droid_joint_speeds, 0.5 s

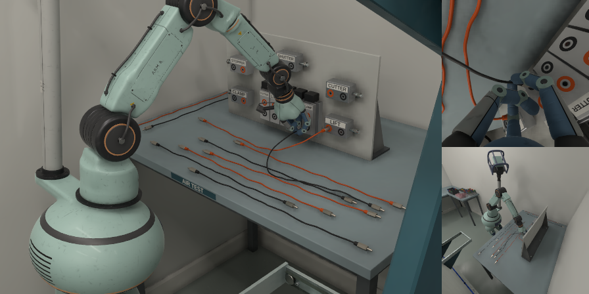R joints 8 28 100 16 18 -24, 593 -69 63, 44 1 -90, 90 3 44, 11, tips 0 27 100, 6 -4 140, -6 -3 141. Torso joints 249. Base. Camera -644 -1115 778, 59 68 -43, 74 -67 -4

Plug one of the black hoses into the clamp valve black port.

[-0.01, 0.08, -0.15, -0.08, 0.07, 0.09, 0.98, 0.000, -0.002, -0.004, 0.006, 0.005, 0.007, -0.008, 0.005, 0.006, 0.000, 0.000, 0.000, 0.000]
